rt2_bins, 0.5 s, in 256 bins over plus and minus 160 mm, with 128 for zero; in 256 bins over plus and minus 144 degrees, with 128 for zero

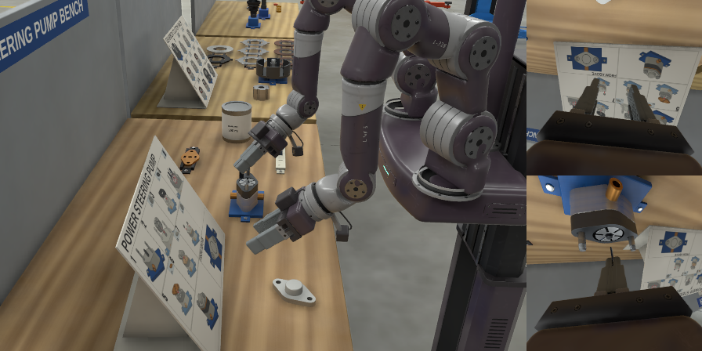R 474 -109 118, 67 38 -64, -49 87 0, 1. L 415 246 149, 75 -13 -65, 17 99 0, 52. Base. Camera 392 1104 729, 2 -89 -46, -100 -3 2

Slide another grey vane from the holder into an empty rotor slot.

0 128 128 123 128 128 128 255 128 128 128 128 128 128 115 128 128 128
